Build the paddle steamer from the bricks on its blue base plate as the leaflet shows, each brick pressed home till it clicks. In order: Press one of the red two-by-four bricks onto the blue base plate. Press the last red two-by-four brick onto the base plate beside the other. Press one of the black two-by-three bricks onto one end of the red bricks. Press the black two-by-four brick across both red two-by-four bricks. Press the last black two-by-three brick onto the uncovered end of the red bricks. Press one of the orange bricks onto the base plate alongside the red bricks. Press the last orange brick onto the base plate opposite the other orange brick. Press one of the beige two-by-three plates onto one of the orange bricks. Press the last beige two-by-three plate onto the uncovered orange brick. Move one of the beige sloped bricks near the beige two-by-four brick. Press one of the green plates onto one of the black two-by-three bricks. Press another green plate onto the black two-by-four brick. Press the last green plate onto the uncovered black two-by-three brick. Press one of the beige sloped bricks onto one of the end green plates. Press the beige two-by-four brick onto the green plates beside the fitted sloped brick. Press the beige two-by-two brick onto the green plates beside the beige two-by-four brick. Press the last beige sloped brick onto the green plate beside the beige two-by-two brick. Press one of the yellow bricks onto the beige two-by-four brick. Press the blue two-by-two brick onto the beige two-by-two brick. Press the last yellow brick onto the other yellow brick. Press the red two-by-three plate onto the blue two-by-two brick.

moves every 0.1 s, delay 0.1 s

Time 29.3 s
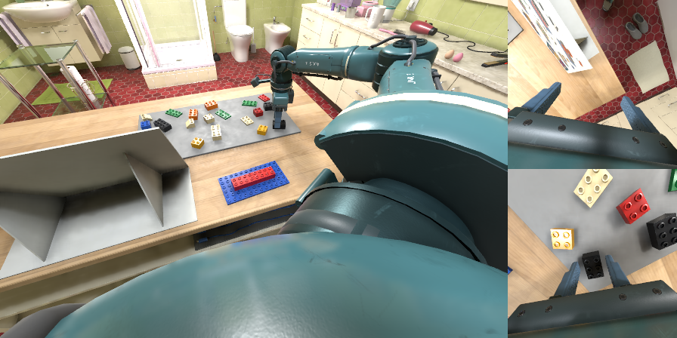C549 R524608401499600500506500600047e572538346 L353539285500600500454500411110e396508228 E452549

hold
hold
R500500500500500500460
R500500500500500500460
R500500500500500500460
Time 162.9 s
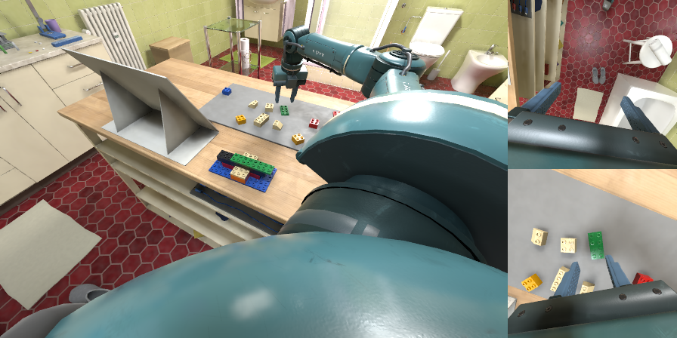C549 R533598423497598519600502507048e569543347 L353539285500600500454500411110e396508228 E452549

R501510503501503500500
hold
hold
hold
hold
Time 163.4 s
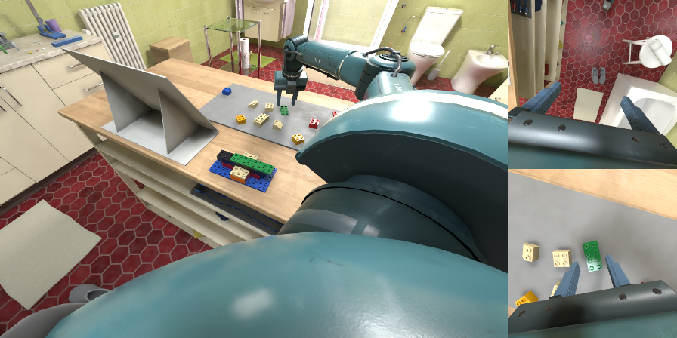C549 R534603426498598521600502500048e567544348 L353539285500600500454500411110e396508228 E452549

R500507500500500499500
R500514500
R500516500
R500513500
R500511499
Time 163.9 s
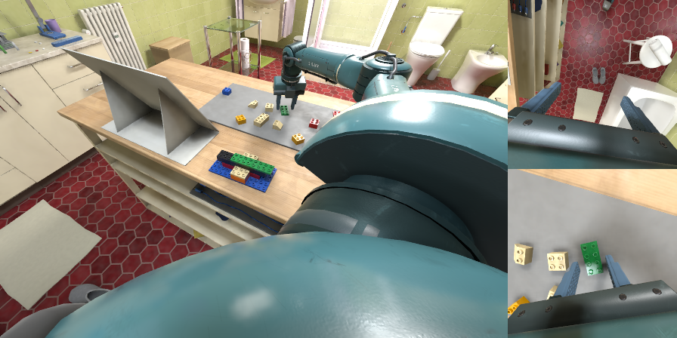C549 R534608426499598520600501500048e567546348 L353539285500600500454500411110e396508228 E452549

R500509499
R500506500
R500504500
hold
hold
R500501500
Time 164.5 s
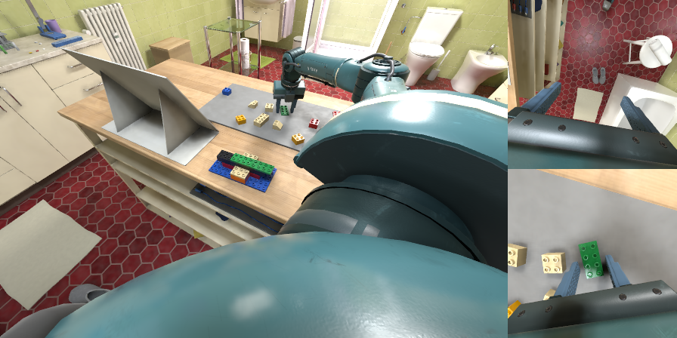C549 R534611426499598521600501500048e566547348 L353539285500600500454500411110e396508228 E452549

R500500500
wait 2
R500500500500500500460
R500500500500500500460
R500500500500500500460
R500500500500500500464
hold
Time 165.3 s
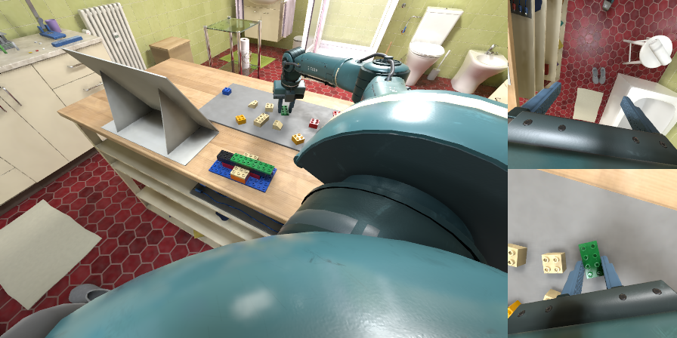C549 R534611426499598521600501500031e566547348 L353539285500600500454500411110e396508228 E452549

hold
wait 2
R500492500
R499483500
R496470496500496500500
R491463490500492500500
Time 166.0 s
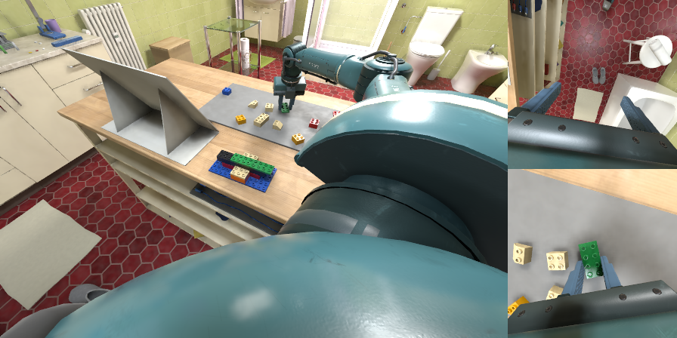C549 R534606426499598521600501500031e567546348 L353539285500600500454500411110e396508228 E452549

R483466478500488500500
R475476467500485500500
R469487461500483500500
R468495458499482500500
R468500458499481500500
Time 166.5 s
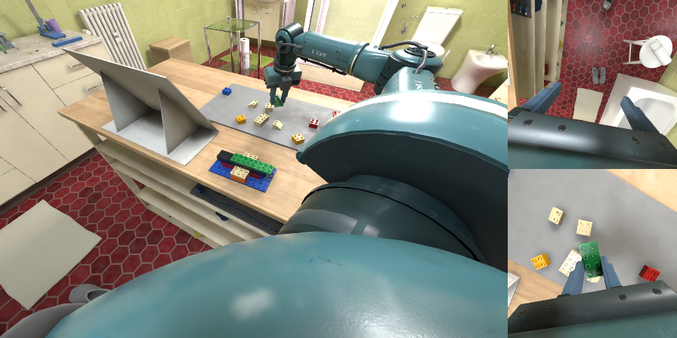C549 R523593411494598521597500526031e575541344 L353539285500600500454500411110e396508228 E452549

R468501459499481500500
R468501459499482501500
R469501459499482501500
R469501459499482500500
R469500459499481500500
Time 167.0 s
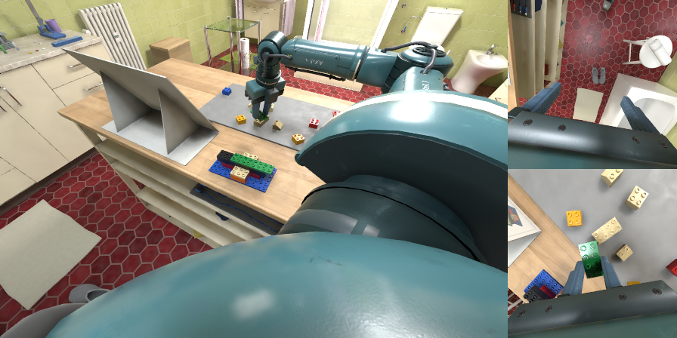C549 R506593390488598518583500556031e578540343 L353539285500600500454500411110e396508228 E452549

R468500459500481500500
R468500459500482500500
R468501458499482500500e486503508
R469502458499482500500
R470506460500484500500
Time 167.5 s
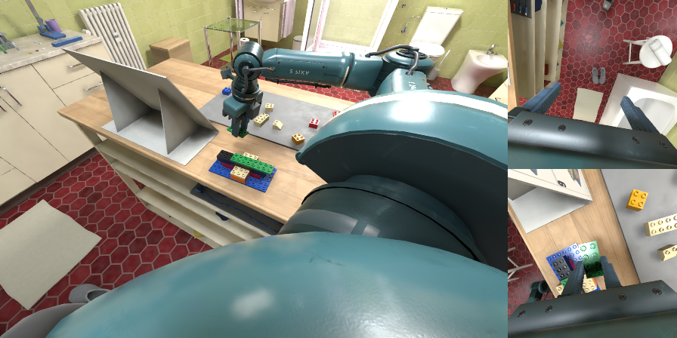C549 R490593368483598513560500580031e573542345 L353539285500600500454500411110e396508228 E452549

R474511465500486500500
R482513476499490500500
R491511488500494501500
R497507496500497501500
hold
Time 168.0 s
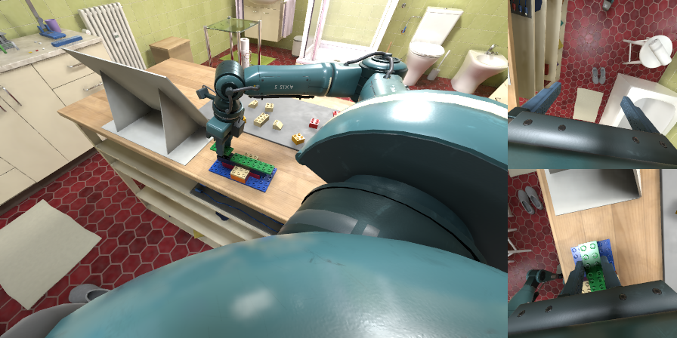C549 R480598356481598510543500590031e565546349 L353539285500600500454500411110e396508228 E452549

hold
R500500500
hold
R502502499
R503504499
R503505499
hold
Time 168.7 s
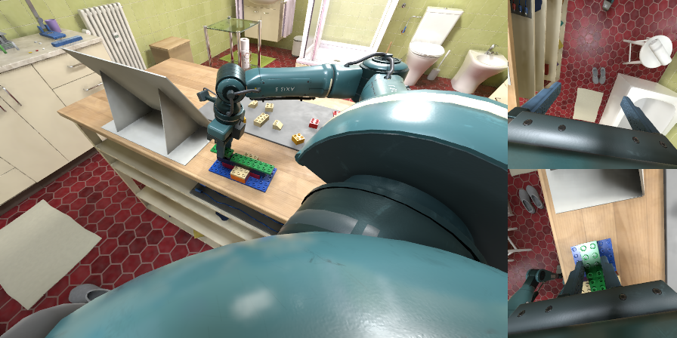C549 R480599355480598509543500590031e566546348 L353539285500600500454500411110e396508228 E452549

R501502499
R501502499
hold
R501501500
R501501500
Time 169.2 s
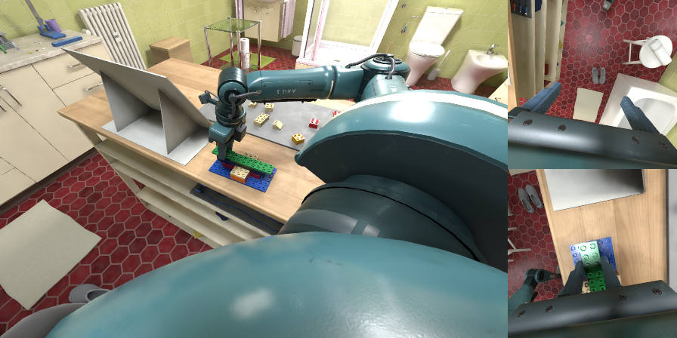C549 R481601355481598509543500590031e566546348 L353539285500600500454500411110e396508228 E452549

R501502500
R501502499
R501503499
R501506499499500499500
R501508499
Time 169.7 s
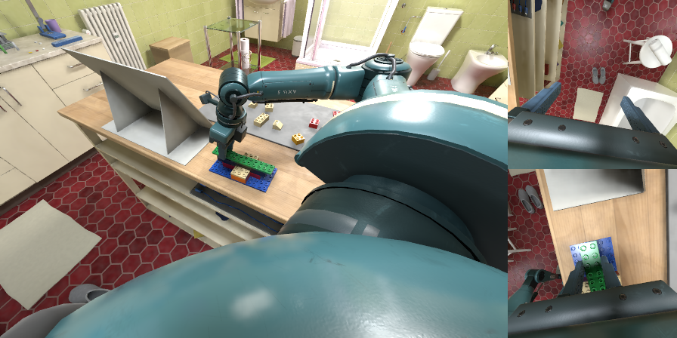C549 R481601355480598510543500590031e567546348 L353539285500600500454500411110e396508228 E452549

R502511499
R502513499499500498500
R502513499
R502513499
hold
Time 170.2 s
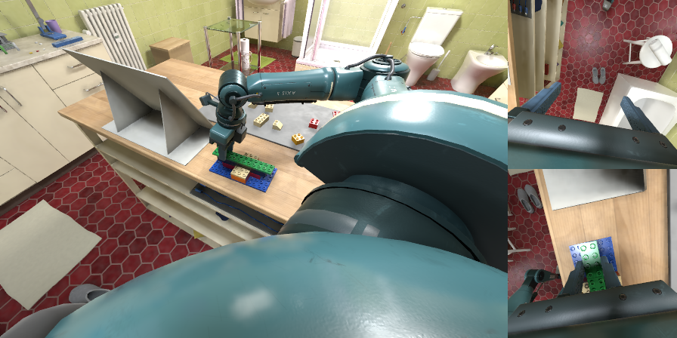C549 R481602355481598510543500590031e566546349 L353539285500600500454500411110e396508228 E452549

hold
R500508500499500499500
R499503500
R499501500
R498501501499500500514
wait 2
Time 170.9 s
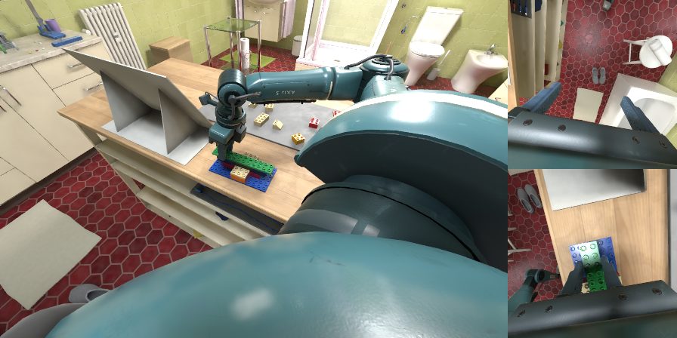C549 R481602355481598509543500590037e566546348 L353539285500600500454500411110e396508228 E452549

hold
R500498500
R500492500500500499500
R502485502500500499503
R512481512499500498500
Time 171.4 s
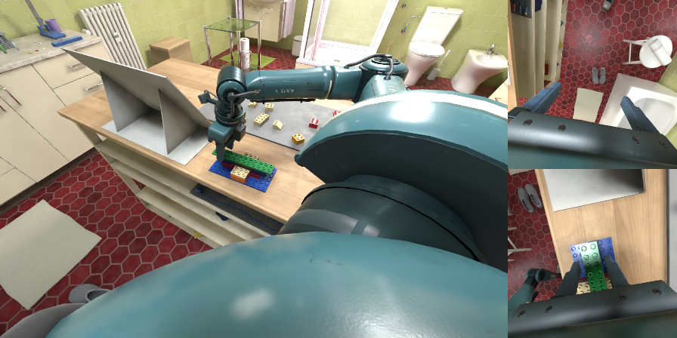C549 R481600355481598509543500590045e566546348 L353539285500600500454500411110e396508228 E452549

R523480524498500497500
R532486534498499496500
R536494539498499496500
R537499540499499496500
R538500540499499495500
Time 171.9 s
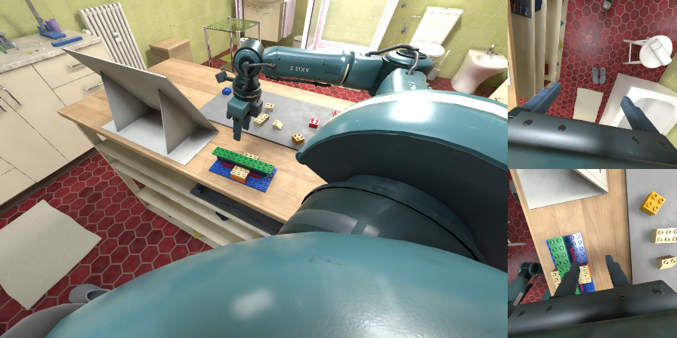C549 R495593370487599505542501591048e573542345 L353539285500600500454500411110e396508228 E452549

R538501540499499495500
R538502540498500496500
R537504539498500496500
R537507539499499495500
R532515534499499495500
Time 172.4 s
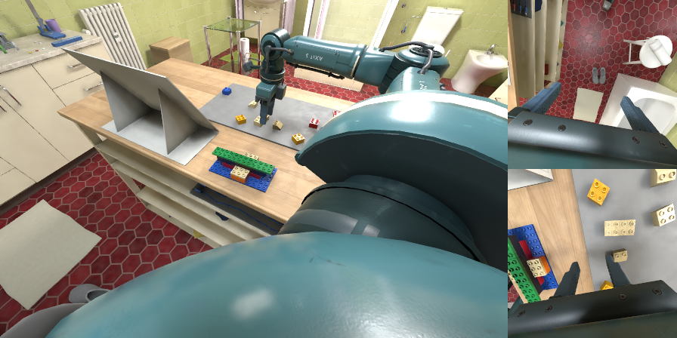C549 R515594391494600502541501591048e577541343 L353539285500600500454500411110e396508228 E452549

R526522527
R516522517500500497500
R507517508
R501509502
hold
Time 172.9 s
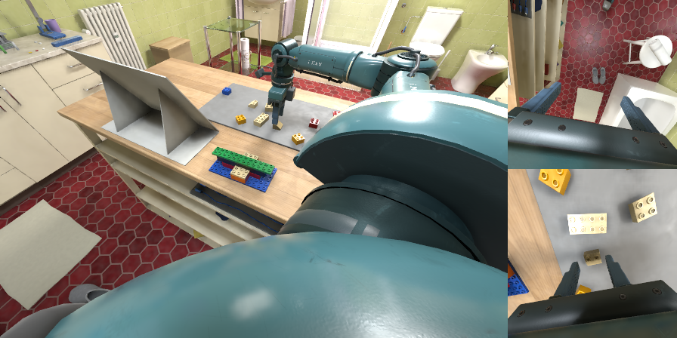C549 R524603401499600500541500591048e574543344 L353539285500600500454500411110e396508228 E452549

R500500500
hold
R500500499500499500500
R500500499500497500500
R500500500500494500500
R500500500500490500500
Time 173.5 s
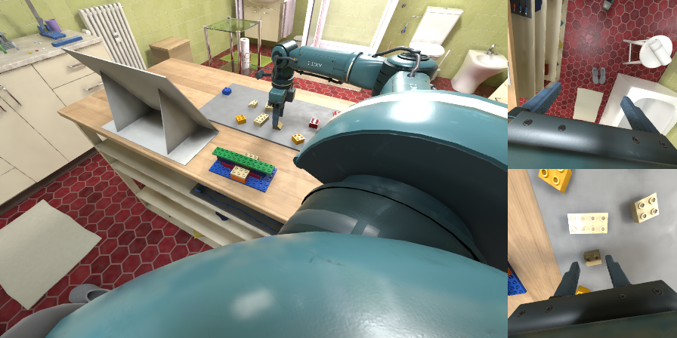C549 R524603400499600501538500593048e574543344 L353539285500600500454500411110e396508228 E452549

R500500500500485500500
R500500499500482500500
R500500499500482500500e501497500
R500500500500482500500
R500499500500481500500
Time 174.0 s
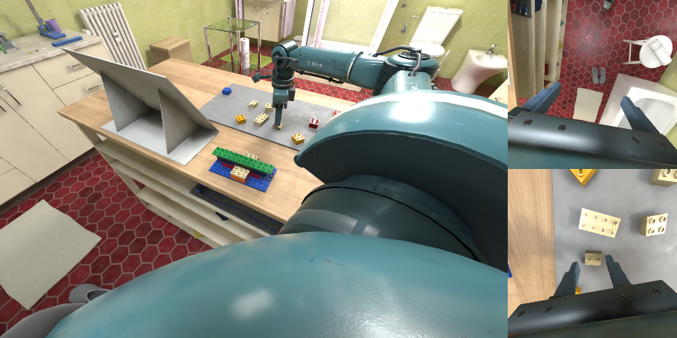C549 R524603400499600501511500599048e574543344 L353539285500600500454500411110e396508228 E452549

R500500499499481500500
R500500499500481500500
R500500500500482500500
R501500500500482500500
R500500499500481500500
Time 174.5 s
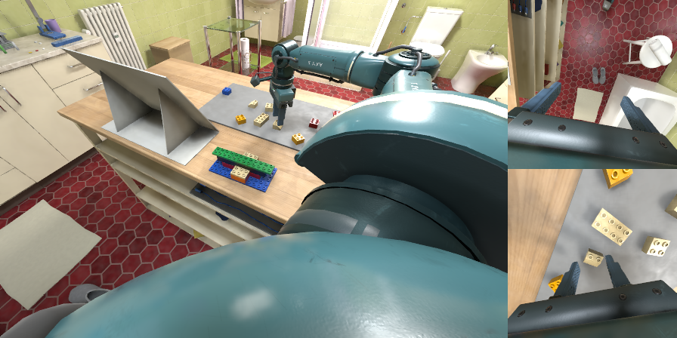C549 R524603400499600500476499597048e575542344 L353539285500600500454500411110e396508228 E452549

R500500499500481500500
R500500500500482500500
R500500500500482500500
R500500500500481500500
R500500499500481500500
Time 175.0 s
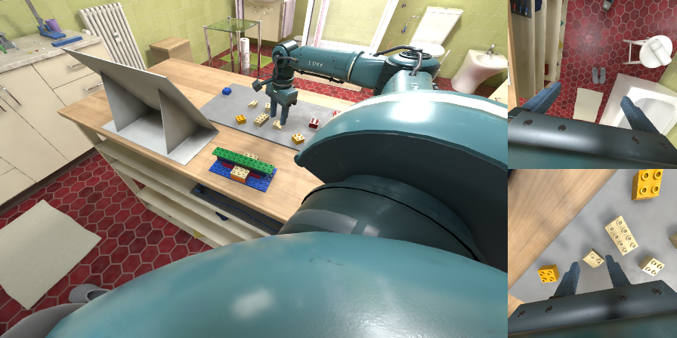C549 R524603400499600500445499584048e575542344 L353539285500600500454500411110e396508228 E452549

R500500499500482500500
R500500499500482500500
R500500500500482500500
R501501500500482500500
R500501499500483500500
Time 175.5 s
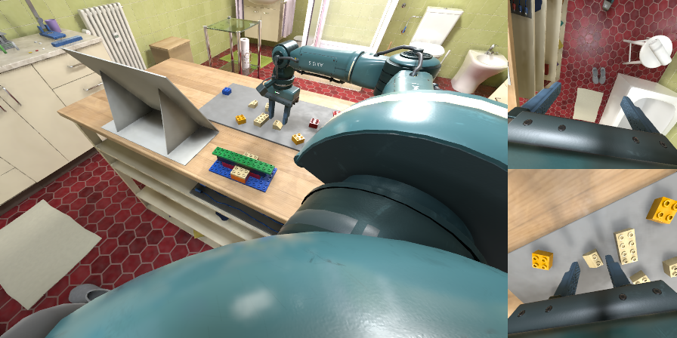C549 R524603400499600500420499561048e575542344 L353539285500600500454500411110e396508228 E452549

R500500499500484500500
R500500500500488500500
R501500500500493499500
R500500500500497500500
R499500500500499500500
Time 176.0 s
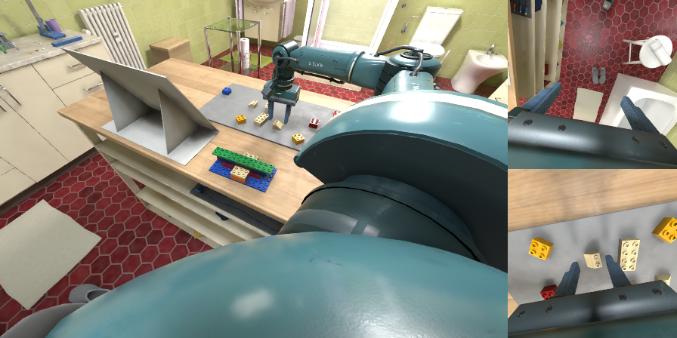C549 R525603399499600500409499542048e575542344 L353539285500600500454500411110e396508228 E452549

hold
hold
hold
R500500500500503500500
R500500500500506500500
R500500500500511500500
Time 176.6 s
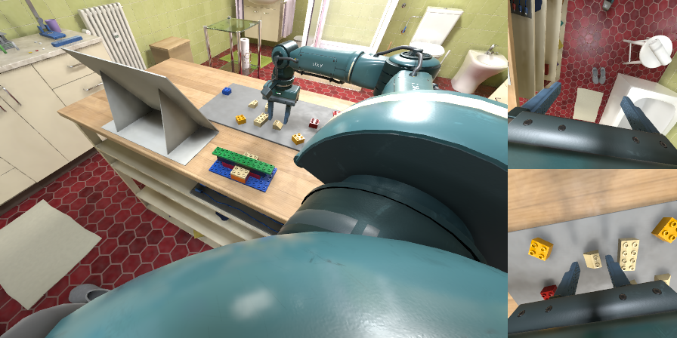C549 R524603399499600500410499544048e575542344 L353539285500600500454500411110e396508228 E452549

R500500500500515500500
R500500500500517500500
R500500501500518500500
R500500501500519500500
R500500500500519500500
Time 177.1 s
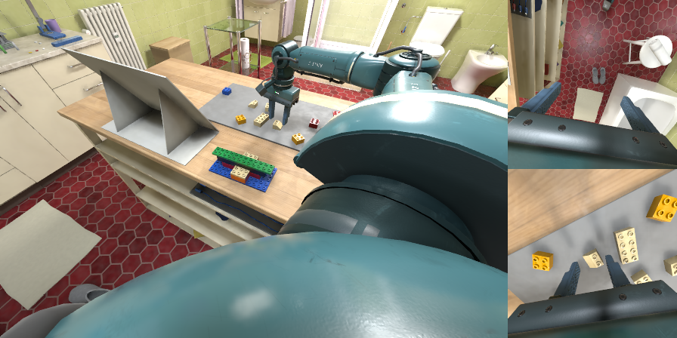C549 R525603400499600500426499567048e575543344 L353539285500600500454500411110e396508228 E452549

R500500500500519500500
R500499501500519500500
R500499501500518500500
R500500500500518500500
R500501500500519500500
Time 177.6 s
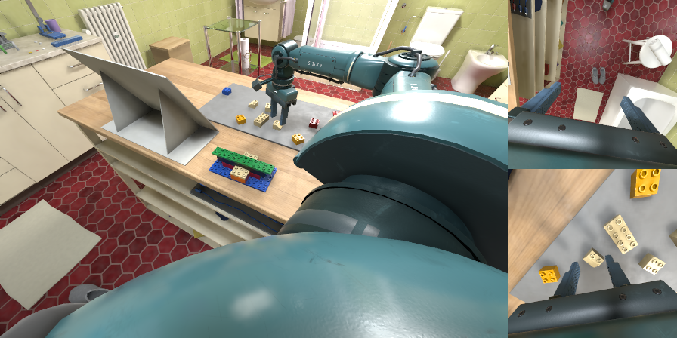C549 R525603400499600500453500588048e575543344 L353539285500600500454500411110e396508228 E452549

R500500501500519500500
R500500501500518500500e500495501
R500500500500518500500
R500499501500519500500
R500500500500519500500
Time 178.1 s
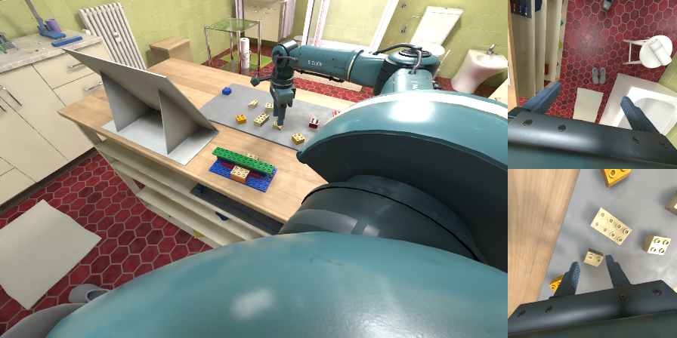C549 R524603400499600500486500599048e574542344 L353539285500600500454500411110e396508228 E452549

R500500500500519500500
R500500500500519500500
R500500501500518500500
R499500501500518500500
R500500501500517500500
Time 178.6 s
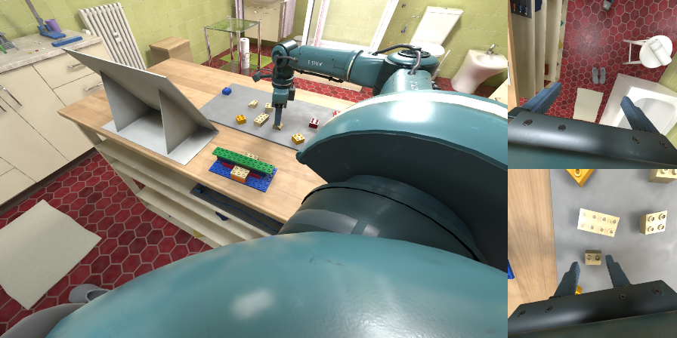C549 R524603400499600500520500598048e574542345 L353539285500600500454500411110e396508228 E452549

R500500500500515500500
R500501500500512500500
R500501500500507500500
R500500500500503500500
hold
